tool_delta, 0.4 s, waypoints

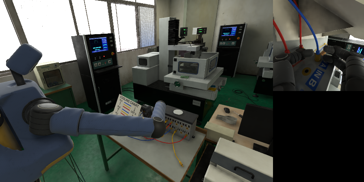R 11 802 1244, -59 51 63, -37 -86 35, 25, tips 0 -25 158, 15 23 160, -15 23 160. Base. Camera 1787, -3 40 92, 100 7 0

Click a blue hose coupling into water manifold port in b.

R508499488500500500499t500499500i500500500m500500500 B500500500
